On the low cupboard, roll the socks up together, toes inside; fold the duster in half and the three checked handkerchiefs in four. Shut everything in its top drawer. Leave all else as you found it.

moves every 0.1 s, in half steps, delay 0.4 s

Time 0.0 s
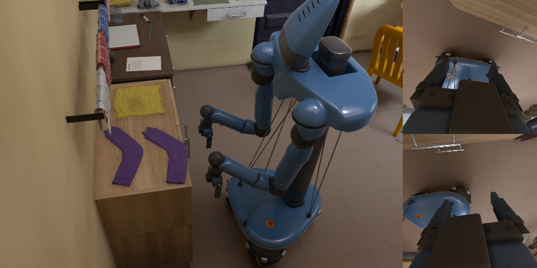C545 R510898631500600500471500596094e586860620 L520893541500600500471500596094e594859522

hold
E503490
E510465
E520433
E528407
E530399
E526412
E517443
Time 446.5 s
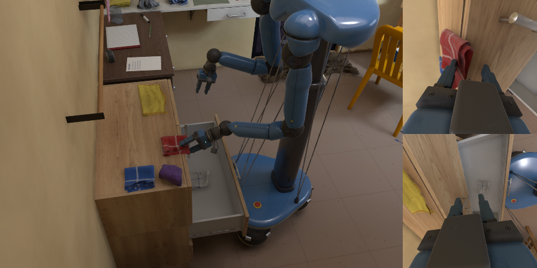C545 R502823652473596495595527518040e596782656 L481839562412545484544589508061e602785545

L504500501496500520500
L502500500498502512500
hold
hold
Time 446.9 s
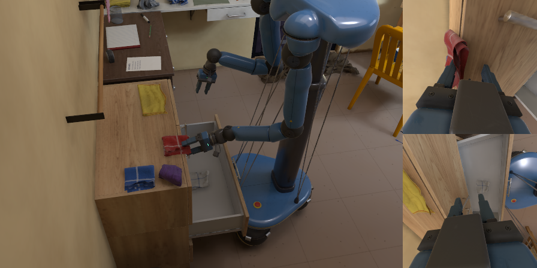C545 R502823652473596495595527518040e596782656 L482840562406528482527596505061e601785545

hold
hold
L500490500499500506492
L502480500500500510480
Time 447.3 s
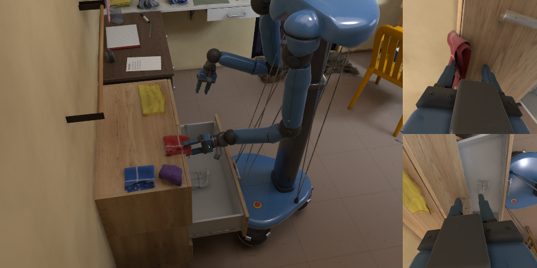C545 R502823652473596495595527518040e596782656 L482840563403518482518598503060e599785546

L502478500
L500482500500500502468
L502486500
L504486501500500500460
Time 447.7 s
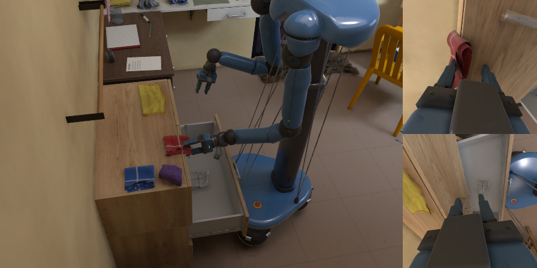C545 R502823652473596495595527518040e596782656 L482839563403516482516599503060e599785546

L506486501500500500460
L506486501500500500460
L506488501500500500465
L506492501
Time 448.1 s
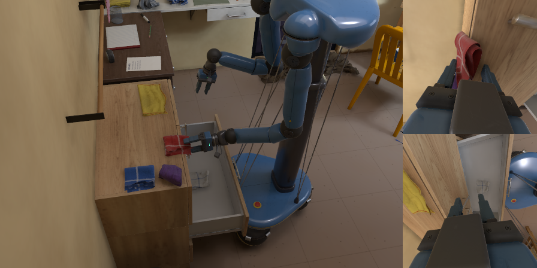C545 R502823652473596495595527518040e596782656 L483836563403514482513599503060e601785545

hold
L500498500
hold
hold
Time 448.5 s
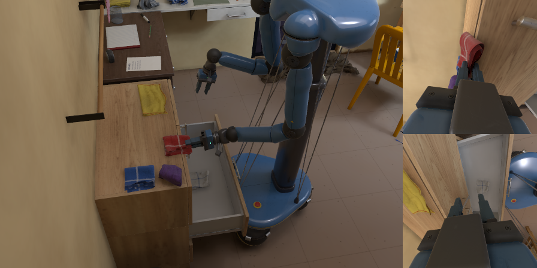C545 R502823652473596495595527518040e596782656 L484833563403514482514599503011e603784543

hold
L508496501
L517490505500500498500
L523490506501500496500
L526490505501500496500
L530490505501500494500
